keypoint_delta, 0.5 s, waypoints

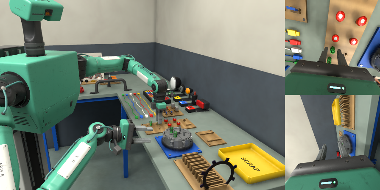R 24 438 775, 95 16 26, -16 99 -5, 40. L 94 549 1141, 0 100 0, 28 0 -96, 32. Base. Camera 585, 0 33 95, 100 0 0

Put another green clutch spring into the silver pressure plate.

R500500500500500500500500500 L501500500494500520506500479 B500500500
